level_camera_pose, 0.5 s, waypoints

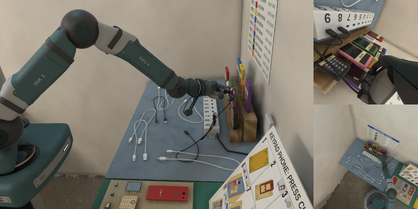R 243 432 836, 92 30 -25, 24 7 97, 0, tips 18 35 106, 19 56 109, 6 45 63. Base. Camera 606, -5 46 89, 99 11 0
R561608459592530475524507597000t500500500i500500500m500500500 B500500500

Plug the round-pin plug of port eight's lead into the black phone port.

R563612459592530475524506597001t502519489i504482487
